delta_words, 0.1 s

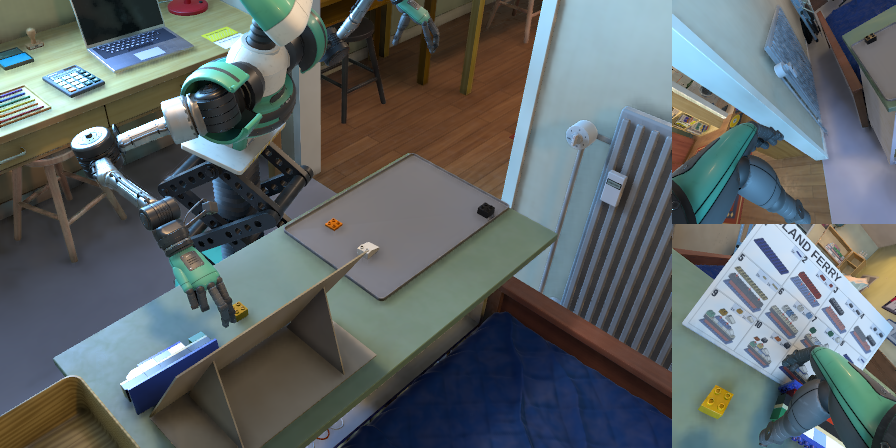R -235 1033 969, 14 98 -17, 64 -22 -74, 92, tips 15 -7 124, 24 100 126, 6 101 125, -10 40 66, -22 39 59. L 244 905 1932, 0 100 0, -92 0 38, 96, tips 15 12 123, 21 -106 124, 4 -106 125, -13 -107 122, -28 -104 102. Base. Camera 1115, 1 64 77, 100 -1 0

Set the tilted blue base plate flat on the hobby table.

R left 15 down 2 near 24 tipnear 3 cw 1 tipright 3 open 1t500500500i500500500m500500500r500500500l500499500 L right 0 B500500500
